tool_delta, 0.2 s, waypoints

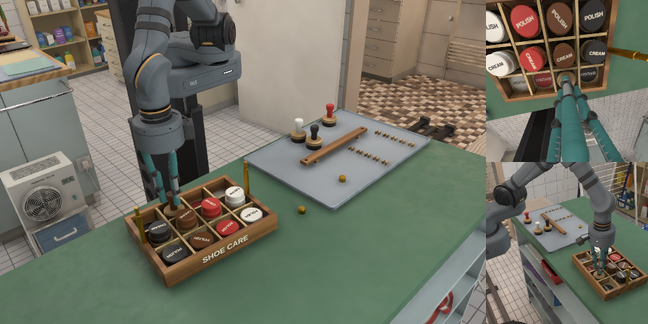R -191 525 710, 0 100 0, -31 0 -95, 25. Base. Camera 602, -3 53 85, 100 5 0

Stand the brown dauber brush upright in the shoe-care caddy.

R500500502500500500497 B500500500
